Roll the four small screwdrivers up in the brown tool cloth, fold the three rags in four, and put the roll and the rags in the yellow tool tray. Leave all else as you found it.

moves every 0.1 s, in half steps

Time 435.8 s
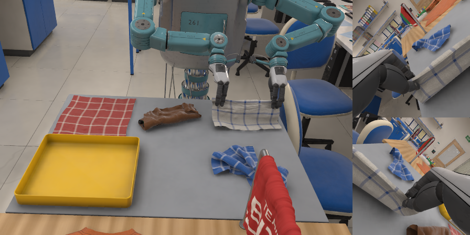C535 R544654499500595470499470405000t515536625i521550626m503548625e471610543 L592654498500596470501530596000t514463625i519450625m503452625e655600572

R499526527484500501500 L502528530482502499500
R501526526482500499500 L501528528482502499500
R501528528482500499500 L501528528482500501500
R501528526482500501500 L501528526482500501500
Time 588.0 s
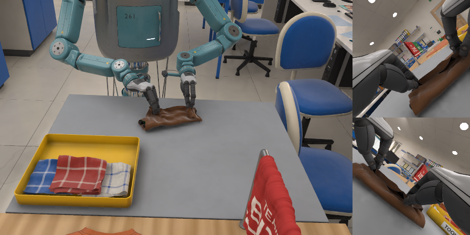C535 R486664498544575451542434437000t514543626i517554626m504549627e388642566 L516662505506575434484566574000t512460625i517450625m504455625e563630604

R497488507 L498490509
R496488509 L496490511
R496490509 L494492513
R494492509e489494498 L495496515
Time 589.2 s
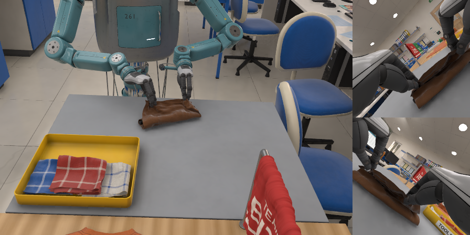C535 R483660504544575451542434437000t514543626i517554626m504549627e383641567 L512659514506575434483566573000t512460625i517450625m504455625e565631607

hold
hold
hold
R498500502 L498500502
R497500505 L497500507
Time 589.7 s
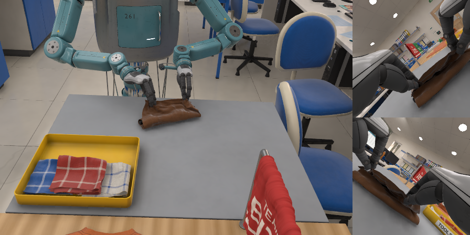C535 R483660505544575451542434437000t514543626i517554626m504549627e382641568 L512660515506575434483566574000t512460625i517450625m504455625e565631608

R495502507 L496502511
R494502509 L494502513
R494502509 L494502513
R494500509 L493502516
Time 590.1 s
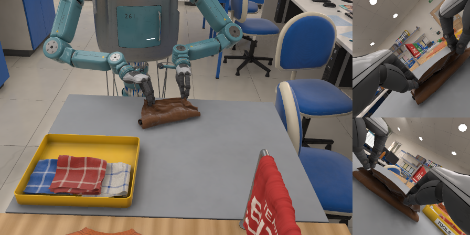C535 R481661506544575451542434437000t514543626i517554626m504549627e381642569 L511660518506575434483566574000t512460625i517450625m504455625e565632609

R492502512 L493502518
R492502512 L493502518
R492502510 L495502515
R493502507 L494502513
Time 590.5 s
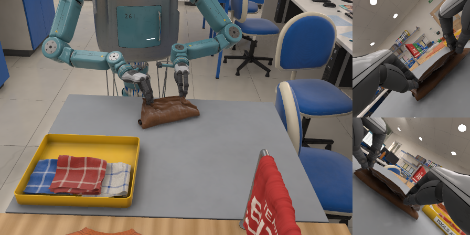C535 R480661509544575451542434437000t514543626i517554626m504549627e379642571 L510660521506575434483566574000t512460625i517450625m504455625e565633611

R493502507 L496502511
R495502507 L496502511e502498500
R497500505 L498502509
R498500502 L499500504
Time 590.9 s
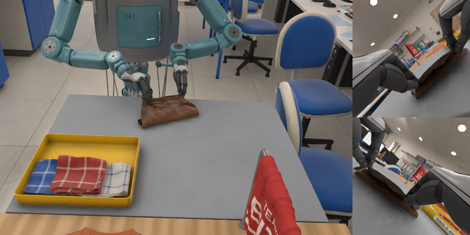C535 R479661510544575451542434437000t514543626i517554626m504549627e378642572 L509661523506575434483566573000t512460625i517450625m504455625e565633611

hold
hold
R498500500
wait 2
R498500502 L501500504
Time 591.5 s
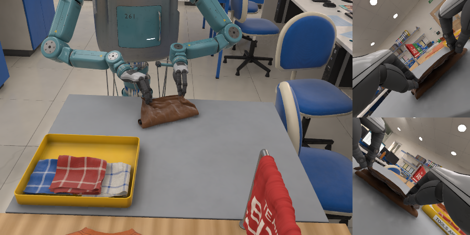C535 R479661510544575451542434437000t514543626i517554626m505549627e377642572 L508661523506575434483566574000t512460625i517450625m504455625e565633611

L499500506
R497502505 L496502511
R493502507 L494502511
R491502508 L494500513
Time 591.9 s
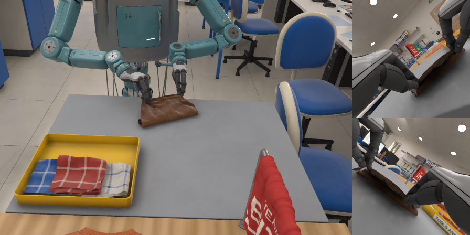C535 R478661512544575451542434437000t514543626i517554626m505549627e377643573 L507661525506575434483566574000t512460625i517450625m504455625e564634612

R493502507 L495500515
R494502509 L497502515
R494502509 L496502513
R493500505 L496502511
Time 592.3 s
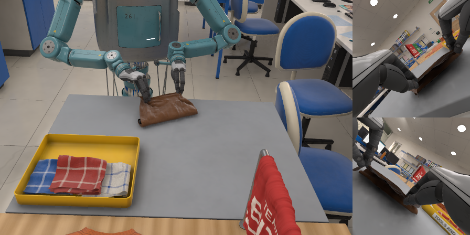C535 R477662514544575451542434437000t514543626i517554626m505549627e375643574 L506661528506575434483566574000t512459625i517450625m504455625e564635613

R494500503 L496502511
R496502503
R496502503 L501500504
hold
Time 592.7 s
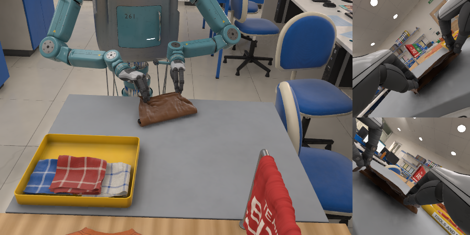C535 R476662514544575451542434437000t514543626i517554626m505549627e375643575 L506661530506575434484566574000t512459625i517450625m504455625e564635614

L502500502
L502500502
hold
hold
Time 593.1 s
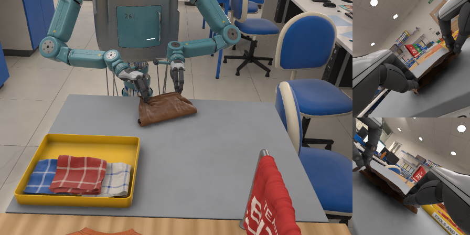C535 R476662514544575451542434437000t514543626i517554626m505549627e375643575 L505661530506575434484566574000t512459625i517450625m504455625e564636614

R497502496 L504504499
R499506494 L506508497
R499510494 L507512495
R499512494 L507512495
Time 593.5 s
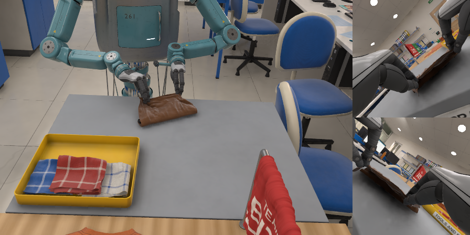C535 R476663514544575451542434437000t514543626i517554626m505549627e375644575 L506663529506575434483566574000t512459625i517450625m504455625e564636614

R498512492e502498498 L506512497
R498510492e501498496 L506512497
R497508493 L506510497
R497508494 L506506497
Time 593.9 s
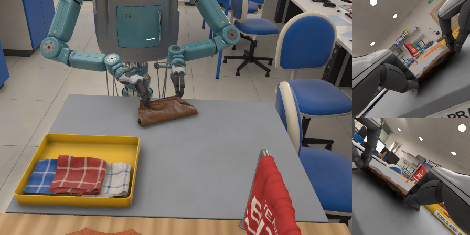C535 R477665513544575451542434437000t515543626i517554626m505549627e376644575 L506665528505575434483566574000t512459625i518450625m504455625e563636614

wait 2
R495500497
hold
Rt503525490 L504500501t505478492m501505497
R494500501t502511496i503494497m499503498 L503500504t504492497i502504499m500493501
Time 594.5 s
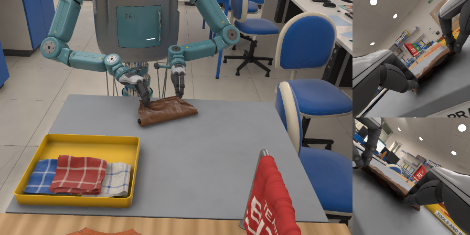C535 R477666513544575451542434437000t515543626i517554626m505549627e376644575 L506665528505575434483566574000t512460625i518450625m505454625e563636614

R493498503t501484501i503513501m499520501 L502500508t503519501i502478503m499469503
R493496505t500468500i503529500m500535500 L500498510t503534501i503459501m499453502
R496496509t500467500i502528500m500529500 L498496511t501539499i502459498m500464499
R498498511t499474497i501522498 L496496509t500526498i502476496e502496498
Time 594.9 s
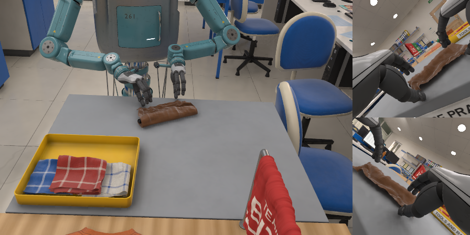C535 R475665514544575451542434437052t516514626i521581626m504581626e374644576 L506664530506575434483566573065t516491625i521412627m504411626e564636615

R498498509t500488498m500509499 L496498509m500494498
R496500509t499492498 L496500509t501509499
R496500511t499493499i500501500 L495498507t500503500i500499500
R496498511 L495496507m500499500
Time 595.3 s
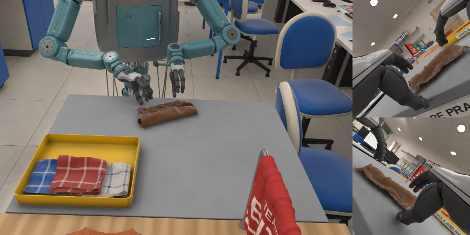C535 R474664516544575451542434437066t515507624i521588625m504588626e373644577 L505664532506575434483566574079t516501624i521407625m504407625e564636615

R498496509t500494500 L496494509t499499500
R499486504t500495500 L499484504
R500472500 L500472500
R501468494500500500500t500500501 L501470496
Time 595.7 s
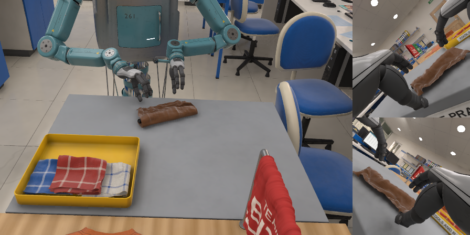C535 R474660517544575451542434437071t515502624i521588625m504588626e372643576 L505660533506575434483566574078t515500624i521406625m504407625e564636615

R502474491504500501500t500503500 L502476491504500501500
R505478483509500504500t500503500 L505480483509498504500
R507482474516498507500 L507480474516496507500
R510484466520496510500 L508482466520498510500e504478467
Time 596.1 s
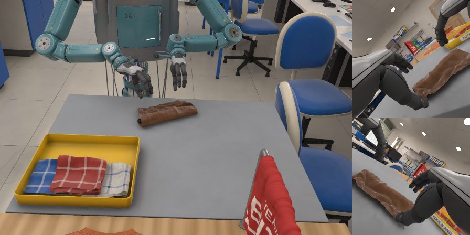C535 R475656513541581458545442432068t515505624i521588625m504588626e373639570 L506656529504581441480558579078t515500624i521406625m504407625e565634612

R511484459525496512500 L509486464525498512500e505474462
R511488459525496512500 L511490461525496512500e501476465
R511490459524498510500 L511492461525496512500
R509494464522498510500 L509494464520498510500
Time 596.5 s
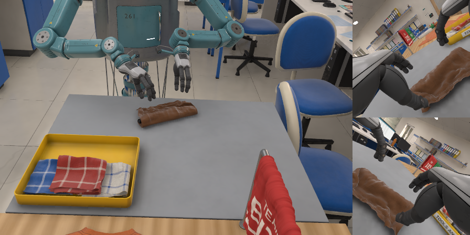C535 R477654505535590474551458425068t515505624i521588625m504588626e377629557 L508654521497590456474542587078t515500624i521406625m504407625e565628604

R510498466520498508500e521458459 L508496468518498509500
R510500466518498509500e521460463 L508500468518498509500
R510500466518498509500 L510500468518496509500
R508502468518496507500 L508504468516498507500
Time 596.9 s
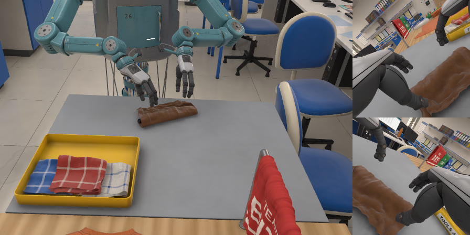C535 R479655498529595487554472421068t515505624i521588625m504588626e382621549 L510654515492595468470528591078t515500624i521406625m504407625e564625599

R506502470515498505500 L509504472514498508500
R507502474511498504500 L508504476511498506500
R506504480509498504500 L504504481509498504500
R503504485507500503500 L503504485507500503500
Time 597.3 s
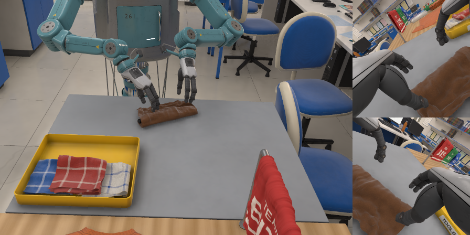C535 R481655493526596496556481420068t515505624i521588625m504588626e387617546 L511655510489596476468519593078t515500624i521406625m504407625e562623595

R502502489505500503500 L504502489504500501500
hold
hold
hold
R502506498502500500500 L502506498502500502500
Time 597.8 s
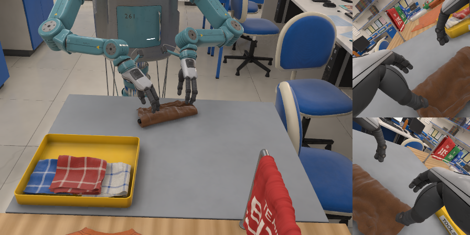C535 R481655492525597497557483419068t515505624i521588625m504588626e389616545 L511656509488597477468518593078t515500624i521406625m504407625e561623594

R503512495504500501500 L503512495505500503500
R505516495505500503500 L503516493507500503500
R505518493507500503500 L502520491507500503500
R505522493507500505500 L502522491507500503500
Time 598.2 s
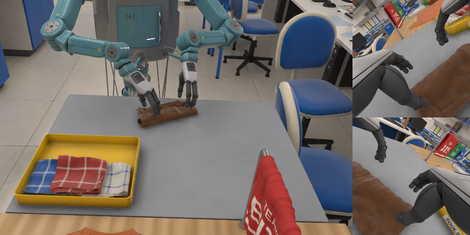C535 R481658492524597500557486419068t515505624i521588625m504588626e391616545 L512658508487597481467514594078t515500624i521406625m504407625e561623594

R505526493507500505500 L505526493507500505500e497498496
R503526495507500503500 L503526495507500505500
R502526498507500503500 L502526498507500503500
R500526500505500503500 L500526500505500503500
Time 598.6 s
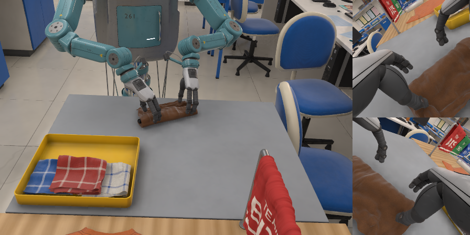C535 R482664491521598506557493418068t515505624i521588625m504588626e395616545 L512664507483598487467507594078t515500624i521406625m504407625e560623593

R500524500505500503500 L500526500505500503500
R500520500504500501500 L500520500504500501500
R500516500 L500516500
R500512498502500502500 L500512500502500502500
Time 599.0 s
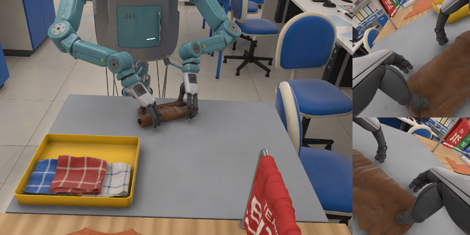C535 R482669491520598508557496418068t515505624i521588625m504588626e397617545 L512669507482598489467504594078t515500624i521406625m504407625e559625593

R500510500 L500508500
hold
R500502500 L500502500
hold
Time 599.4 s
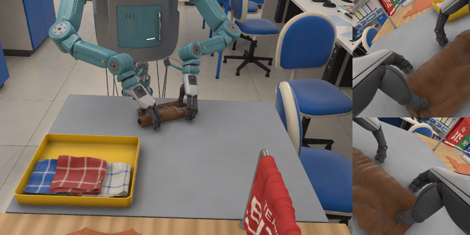C535 R482670491519598509558497418068t515505624i521588625m504588626e398618545 L512670507481598490467503594078t515500624i521406625m504407625e558625593

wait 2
Rt500507500i500494500m500494499 Lt500493500i500506500m500506500
Rt500513500i500488500m500489499 Lt500488500i500512500m500511500
Rt500513500i500488500m500488500 Lt500487500i500513500m500512500
Rt500503500i500499500m500499500 Lt500488500i500512500m500512500
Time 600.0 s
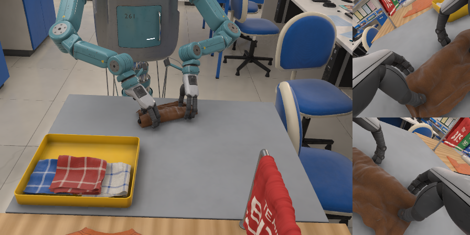C535 R482670491519598509558497418047t515516624i521578625m504578625e398618545 L512670507481598490467503594058t515490624i521417625m504416625e558625594

Rt500506500i500497500m500499500 Lt500498500i500502500m500501500
Rt500502500i500497500m500496500 Lt500495500i500503500m500501500
Rt500503500m500495500 Lt500498500i500503500m500504500
Ri500499500m501500500 Lt500496500
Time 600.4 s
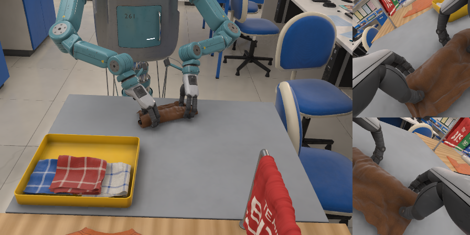C535 R482670491519598509558497418041t515519624i521575625m504575625e398618545 L512670507481598490467503594047t515484624i521423625m504421625e558625594

Rt501506500i500496500m500500499 Lt500498500m500501500
Rt501508499i500494499m500499500 Lt500493499i500504499m500501499
Lt500492499i500506499m500502499
Rt500508499i500494499m500498500
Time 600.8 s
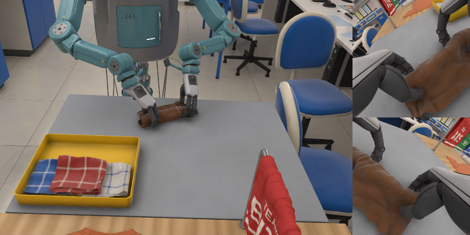C535 R482670490519598509557497418039t515520624i521575625m504574625e398618545 L512670507481598490467503594039t515480624i521426625m504425625e558625594

R498502502 Lt500494499m500502500
Li500505500
Rm500499500 L500502502
Rt500506499 Lt500497500i500504500
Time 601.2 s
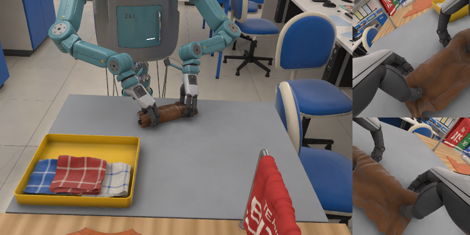C535 R482670491519598509557496418038t515521624i521575625m504573625e398618545 L512670507481598490467503594037t516478624i521426625m504427625e559625594

Rt500505499i500495499 L498502502t500498500
R498502502t500503499m500501500 Lt500499500i500503499
Ri500496500
Lt499500500i500502500
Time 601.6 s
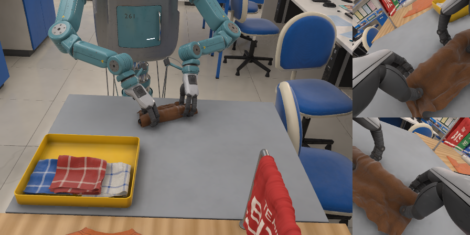C535 R482670491519598509557497418037t515521624i521573625m504573625e397618545 L512670508481598490467503594036t516479624i522428625m504427625e559625594

Rt500504500i500497500m500499500 L500502502
hold
Rt500502500
hold
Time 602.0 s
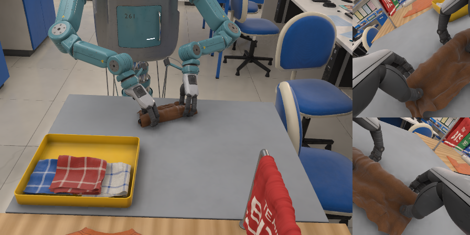C535 R482670491519598509557497418036t515522624i521573625m504573625e397618545 L512670508481598490467503594037t515479624i522427625m504427625e559625594

R500500500
Rt500501500i500498500
Rm500501501
Li500501500
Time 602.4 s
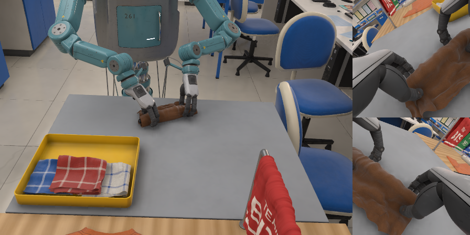C535 R482670491519598509557497418036t515521624i521573626m504573625e397618545 L512670508481598490467503594037t515479624i522427625m504427625e559625594

hold
Rt500505499i500496499m500499499 Lt500496499i499503499m500501500
Rt501508499i500494499m500497499 Lt500493499i499505499m500502500
hold
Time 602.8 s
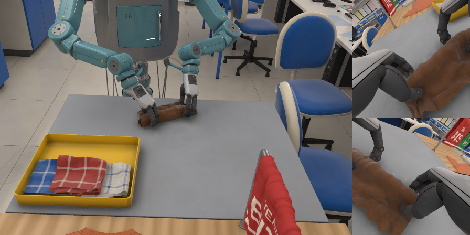C535 R482670491519598509557497418034t515522624i522572625m504572625e397618545 L512670508481598490467503594036t515478624i521428625m504428625e559625594

Lt500493499
Rt500508499i499494499 Li500506499m500501500
Lt500493499
hold
Ri500493499m500498500
Lm500501500
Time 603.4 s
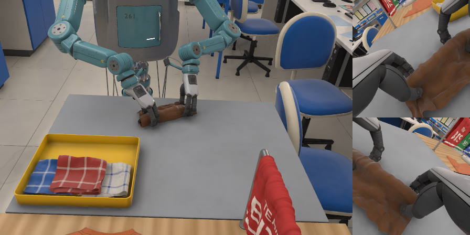C535 R482670491519598509557497418034t515522625i521572625m504571625e397618545 L512670508481598490467503594035t516478624i521427625m504429625e559625594

hold
Rt501509499
hold
Rt500509498
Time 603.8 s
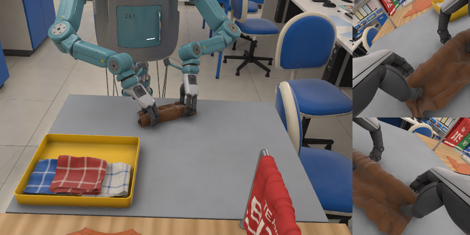C535 R482670491519598509557497418034t515523625i521572626m504571625e397618545 L512670508481598490467503594035t515478624i521427625m504429625e559625594

Ri500493499m500497500
hold
Rm500497499
hold
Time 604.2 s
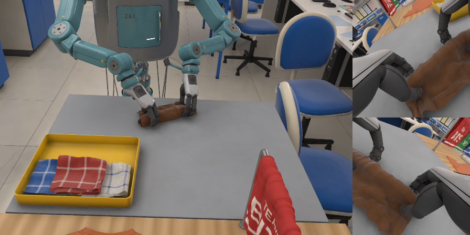C535 R482670491519598509557497418034t515522624i521571626m504571625e397618545 L512670508481598490467503594034t516478624i521428625m504429625e559625594

R500500500 L500500498
R500498500 L500496498
R500494500 L500494500
R500490500 L500492500t500493499i500506499
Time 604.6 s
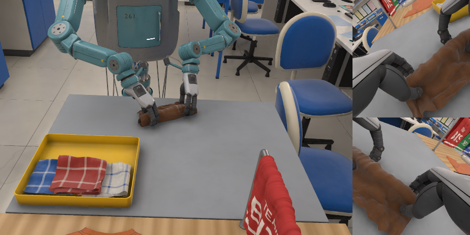C535 R482669491519598509557497418033t515523624i521571626m504570625e397618545 L512669508481598490467503594032t516477624i521429625m504429625e559625594

R500488500 L500490500m500501500
R500488500 L500488500i500504500
R500488500 L500488498i500504500m500501500
R500488500 L500488498t500496500i500503500m500502500
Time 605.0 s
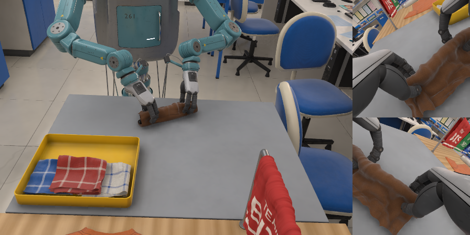C535 R482667491519598509557497418022t515530623i521566625m504569624e396617545 L512667508482598490467503594024t516471623i521434625m504430625e559624593

R500488500t501504499i500497499m500499500 L500488500t500496500i500503500m500502500
R502488500t500503500m500499500 L500488500m500502500
R502490500m500499500 L500490500t500497500i500503500m500503500
R500492500i500499500m500499500 L500494500t500497500m500503500
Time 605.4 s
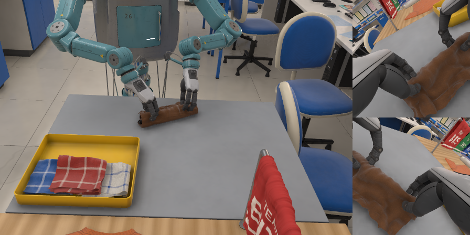C535 R482664491519598509558497418018t515533623i521564624m504568624e396616544 L512664508481598490467503594017t516467623i521437625m504434625e559623593

Rt500502500i500498500m500498500 L500496500t500497499i500503499
R500498500 L498496500t500497499i500503499m500503499
Rt500502500i500498500m500498500 Lt499504502i500498501m500500501
Rt500497502i500502502m500500501 L500500500t499501502i500500502m500503501
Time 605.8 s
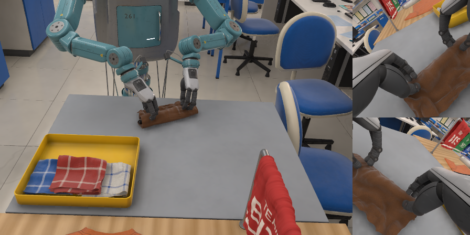C535 R482664491519598509557497418014t516535623i521562624m504565624e396616544 L512664508481598490467503594015t515467624i521438625m504436625e559623593

Rt499499502i500500502m500497501 Li500501501m500503501
Rt500501501i500497501m500496501 Lt500495500i500505500m500505500
Rt500505500i500494500m500495500 L500500500t500495500i500506500m500506500
Rt500505500i500493500m500494500 Lt500495500i500505500m500505500
